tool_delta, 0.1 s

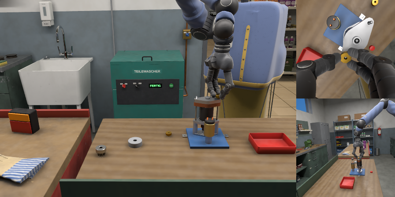R 291 373 1071, 0 100 0, -48 0 88, 12, tips 0 -21 176, 15 14 178, -15 14 177. Base. Camera 578, -1 34 94, 100 2 0

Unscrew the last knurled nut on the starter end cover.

R499500500500500448488t500522491i500484493m500485493 B500500500
